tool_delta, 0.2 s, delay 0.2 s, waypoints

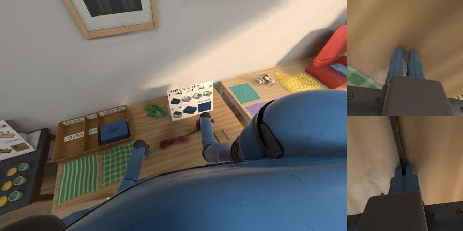R 231 952 432, 0 100 0, -39 0 92, 5. L -216 953 222, 0 100 0, 82 0 -57, 11. Base. Camera 1726, 0 85 52, 100 0 0

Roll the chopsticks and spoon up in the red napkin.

R494499499500500500501 L500500500500500500500 B500499500
